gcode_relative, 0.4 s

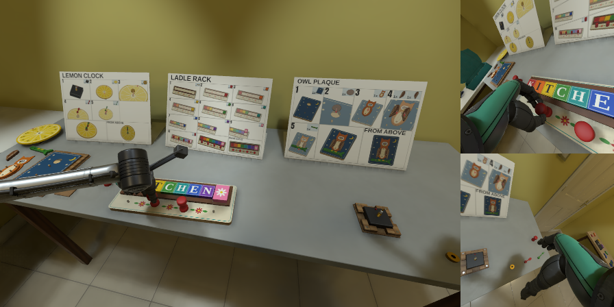R 421 -411 270, -1 0 -100, 69 -72 -1, 96, tips 15 -12 123, 21 106 124, 4 106 125, -13 107 122, -28 104 102. L 437 320 67, 3 2 -100, -61 -79 -4, 20, tips 16 -28 125, 24 -64 126, 6 -62 125, -10 -43 56, -22 -42 51. Base. Head 11 32. Camera 149 18 494, 75 17 -63, 20 -98 -3

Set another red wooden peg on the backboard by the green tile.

T2 G91 G1 X0.2 Y-0.4 Z-6.2 A0.0 B0.0 C0.0 S4.4
